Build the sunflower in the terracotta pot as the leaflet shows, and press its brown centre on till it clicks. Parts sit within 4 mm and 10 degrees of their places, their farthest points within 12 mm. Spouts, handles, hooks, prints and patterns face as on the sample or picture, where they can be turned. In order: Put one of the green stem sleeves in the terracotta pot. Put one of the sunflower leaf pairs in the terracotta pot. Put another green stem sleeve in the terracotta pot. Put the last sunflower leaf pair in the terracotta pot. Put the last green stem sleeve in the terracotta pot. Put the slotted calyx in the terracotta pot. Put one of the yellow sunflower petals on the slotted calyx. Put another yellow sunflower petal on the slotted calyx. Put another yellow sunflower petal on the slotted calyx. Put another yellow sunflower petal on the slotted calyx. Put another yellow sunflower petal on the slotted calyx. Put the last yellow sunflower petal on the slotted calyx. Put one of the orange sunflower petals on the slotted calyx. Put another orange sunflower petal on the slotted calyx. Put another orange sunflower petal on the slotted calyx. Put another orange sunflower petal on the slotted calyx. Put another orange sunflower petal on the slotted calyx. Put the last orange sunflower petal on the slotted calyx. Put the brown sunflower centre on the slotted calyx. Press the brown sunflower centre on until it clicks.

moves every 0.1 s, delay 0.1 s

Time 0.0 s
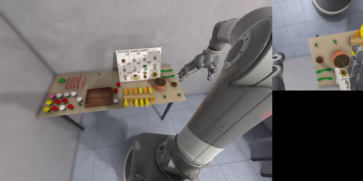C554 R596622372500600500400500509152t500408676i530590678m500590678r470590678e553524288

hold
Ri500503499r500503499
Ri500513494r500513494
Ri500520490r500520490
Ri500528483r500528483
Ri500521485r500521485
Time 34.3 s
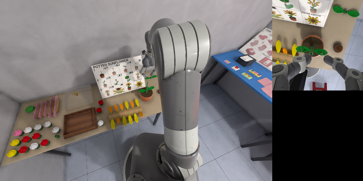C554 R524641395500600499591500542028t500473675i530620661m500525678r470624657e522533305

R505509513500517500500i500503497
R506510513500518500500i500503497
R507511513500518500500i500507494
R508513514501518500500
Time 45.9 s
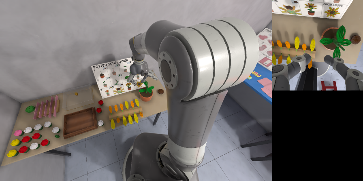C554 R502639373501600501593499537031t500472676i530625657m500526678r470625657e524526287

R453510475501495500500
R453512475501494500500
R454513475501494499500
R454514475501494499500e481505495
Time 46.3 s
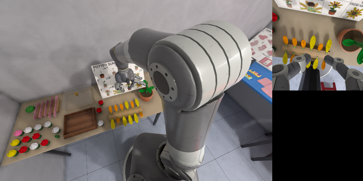C554 R482643362503600503590497544031t500472676i530625657m500526678r470625657e520526284

R454514476501493500500e479506495
R454515476502492500500
R454517476502492499500
R455518475502492499500
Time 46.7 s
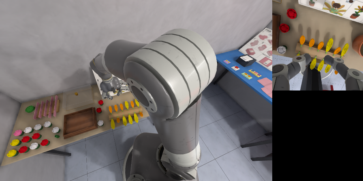C554 R461650351504600505584494553031t500472676i530625657m500526678r470625657e511528282

R455518476502491500500
R455517476502491500500
R455517476502491500500
R455517476502491499500
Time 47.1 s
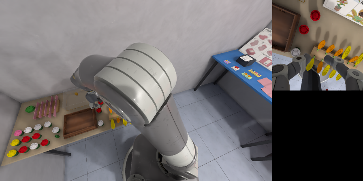C554 R441658340505600509577491564031t500472676i530625657m500526678r470625657e499533281

R454516475503491500500
R454515475503491500500
R455513474502491500500
R455512475502492500500
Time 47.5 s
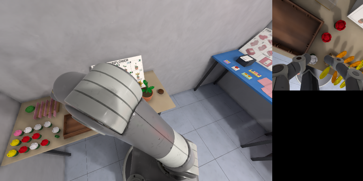C554 R423664331505599513568487572031t500472676i530625657m500526678r470625657e487540278

R454512474502492500500
R453511473502492501500
R454510474502493501500
R455509475502494500500
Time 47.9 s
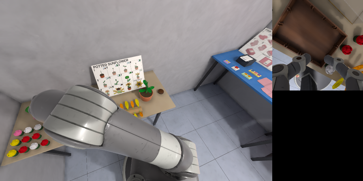C554 R401670318504599516557484581031t500472676i530625657m500526678r470625657e475550274

R454510474502494500500
R454510473502493501500
R455510473502493501500
R456511474501494501500
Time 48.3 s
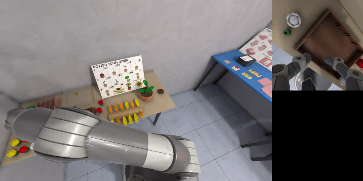C554 R380675306503598520549481585031t500472676i530625657m500526678r470625657e464563269

R459513477501494501500
R469513483501495501500
R481512489501497501500
R491507496
